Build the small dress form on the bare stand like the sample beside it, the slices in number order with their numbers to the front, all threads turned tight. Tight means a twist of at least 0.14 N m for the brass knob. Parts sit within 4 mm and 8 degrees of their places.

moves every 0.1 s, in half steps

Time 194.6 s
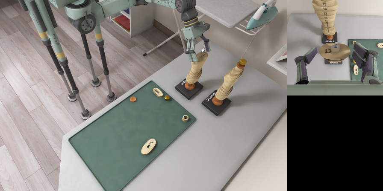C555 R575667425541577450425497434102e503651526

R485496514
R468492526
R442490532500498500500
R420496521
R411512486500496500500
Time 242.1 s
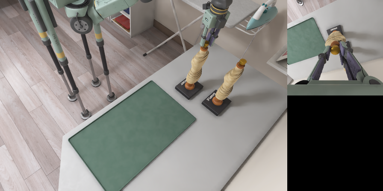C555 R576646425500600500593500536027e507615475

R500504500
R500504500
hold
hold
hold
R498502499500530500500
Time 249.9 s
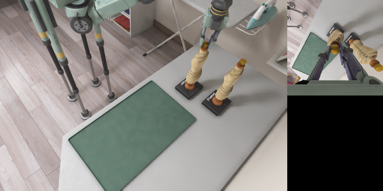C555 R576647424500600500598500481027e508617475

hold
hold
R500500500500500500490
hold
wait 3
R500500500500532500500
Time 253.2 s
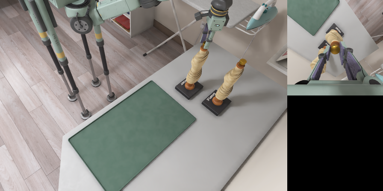C555 R576647424500600500516500599026e511623475

R500498500500556500500
R500498500500532500511
R500498500500514500500
hold
hold
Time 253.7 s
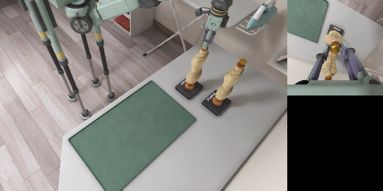C555 R576647424500600500544500590037e511623474

hold
hold
R500500500500468500500
R500500500500436500500
R500500500500410500500
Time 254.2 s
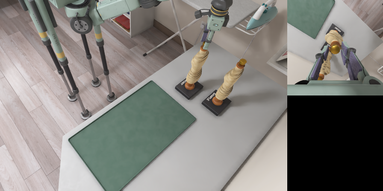C555 R576647424500600500516500599038e511622474

R500500500500398500500
R500500500500388500500
R500500500500388500500
R500500500500388500500
R499500502500388500500
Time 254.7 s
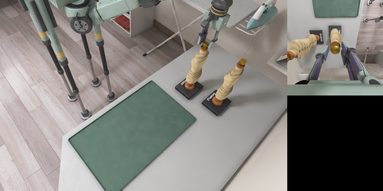C555 R576647424500600500427500569038e510622474

R499502502500388500500
R500502500500390500500
R500500500500390500500
R500498500500388500500
R500498500501388498500
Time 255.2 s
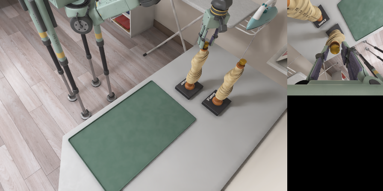C555 R576647424500600500402500478038e510621475

R500500500501388498500
R500500500500388500500
R500500500500388500500
R500500500500388500500
R500500500500390500500
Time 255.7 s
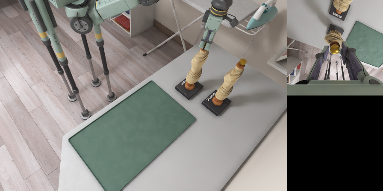C555 R576647424500600500465500406038e509619475

R502500501500388500500
R500500500500386500500
R500500500500388500500
R500500500500390500500
R500500500500390500500
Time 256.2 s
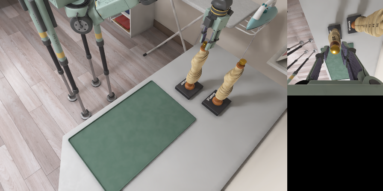C555 R576647424500600500559500420038e509618475

R500500500500390500500
R500500500501402498500
R500500500500418500500
R500500500500442500500
R500500500500466500500
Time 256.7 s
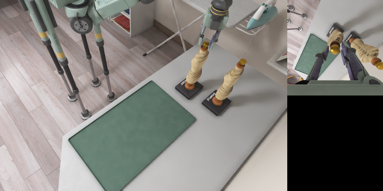C555 R576647424500600500597500478038e508617475

R500500500500486500500
hold
hold
R500500500500500500481
hold
hold
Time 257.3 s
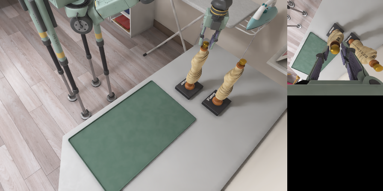C555 R576647424500600500598500482032e508617475

hold
hold
hold
hold
hold
R500500500500532500500
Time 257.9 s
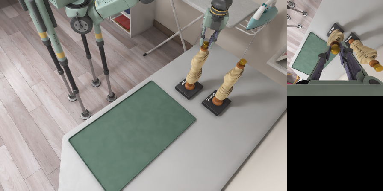C555 R576647424500600500598500481027e508617475

R500500500500564500500
R500500500500590500500
R500500500500602500500
R500500500500610500500
R500500500500612500500
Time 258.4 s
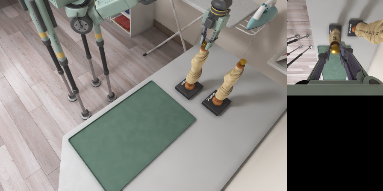C555 R576647424500600500558500418027e509618475

R500500500500612500500
R500500500500612500500
R500500500500612500500
R500500500500612500500
R500500500500612500500
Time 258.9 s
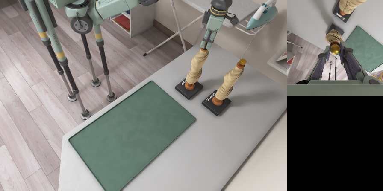C555 R576647424500600500464500407027e509619475

R500500500500612500500
R500500500500610500500
R500500500502612501500
R500498500502610501500
R500498500500612500500
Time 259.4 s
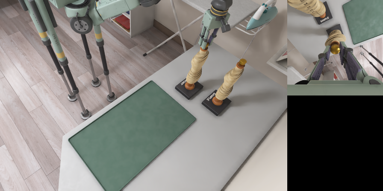C555 R576647424500600501402500478027e510621475

R500498500499612502500
R500498500499612502500
R500498500500612500500
R500498500500612500500
R500498500500612500500
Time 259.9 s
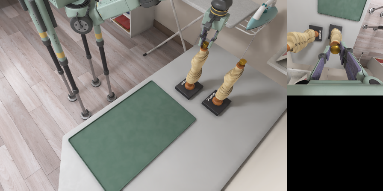C555 R576647424500600500428500570027e510622475

R500498500499612502500
R500498500499612502500
R500498500500610500500
R500498500500602500500
R500498500500582500500
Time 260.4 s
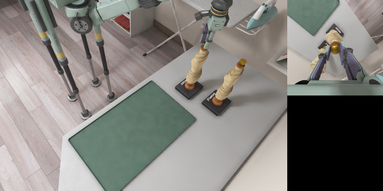C555 R576647424499600500516500599026e511623474

R500498500500556500500
R500498500498532499511
R500498500498514499500
hold
hold
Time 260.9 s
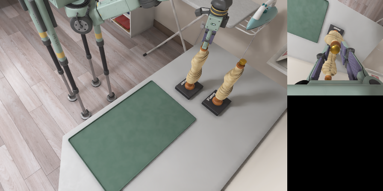C555 R576647424500600500543500590037e511623475

hold
hold
R500500500502470501500
R500500500502436501500
R500500500500410500500
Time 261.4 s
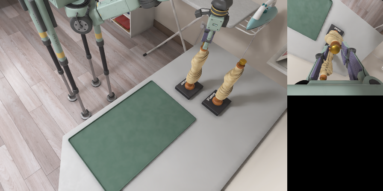C555 R576647424499600500524500597038e511622474

R500500500501396498500
R500500500500388500500
R498500499500390500500
R500500500500388500500
R500500500500386500500
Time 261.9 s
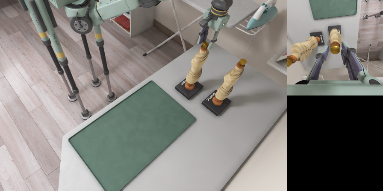C555 R576647424499600500434499575038e510622474

R500500500500388500500
R500500500501388498500
R500500500501388498500
R500500500500390500500
R502500501500388500500
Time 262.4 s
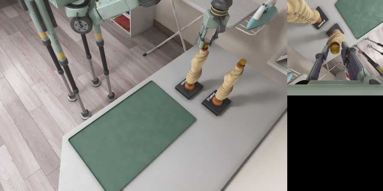C555 R576647424500600500401500486038e510621475

R500500500500388500500
R498500499500388500500
R499500502500388500500
R500500503501386498500
R500500500501386498500
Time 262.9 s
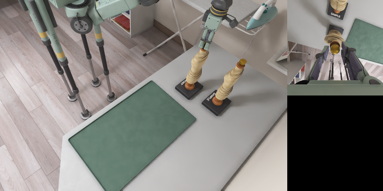C555 R576647424500600500457500410038e509619475

R500500500500388500500
R500500500500388500500
R500500500500386500500
R500498500500388500500
R500500500500390500500
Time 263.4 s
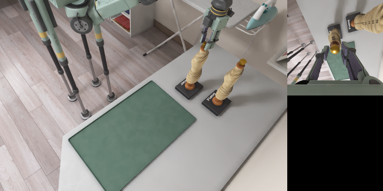C555 R576647424500600500552500415038e509618475

R500500500500390500500
R500500500500402500500
R500500500500414500500
R500500500500444500500
R500500500500466500500
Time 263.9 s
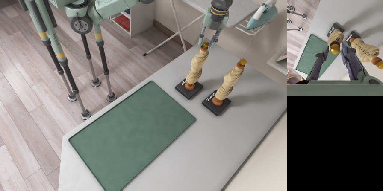C555 R576647424499600500597501477038e508617475

hold
hold
hold
R500500500500500500481
hold
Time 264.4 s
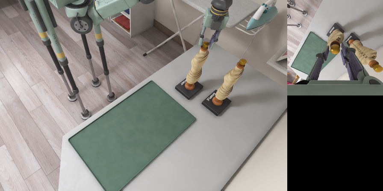C555 R576647424499600500599501483033e508617475

hold
hold
hold
hold
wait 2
R500500500500530500500
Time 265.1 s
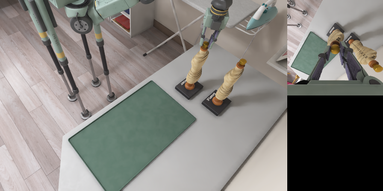C555 R576647424499600500599500483027e508617475

R500500500500564500500
R500500500500592500500
R500500500500602500500
R500500500500610500500
R500500500500612500500
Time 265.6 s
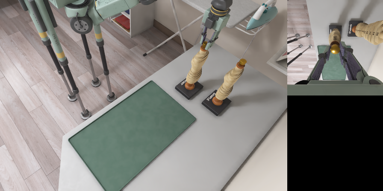C555 R576647424500600500559501419027e509618475

R500500500500612500500
R500500500500614500500
R500500500500612500500
R500500500499614502500
R500500500499614502500
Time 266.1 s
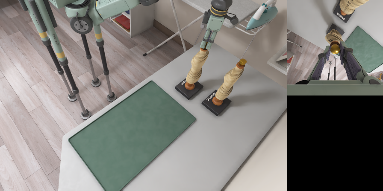C555 R576647424500600500466500406027e509619475

R500500500500614500500
R500500500500612500500
R500500500499612502500
R500500500499612502500
R500500500499612502500
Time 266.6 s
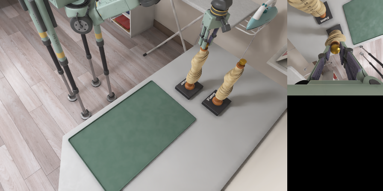C555 R576647424500600500403500477027e510621475

R498500499500614500500
R498500499500614500500
R500500500499614502500
R500500500499612502500
R500500500500614500500
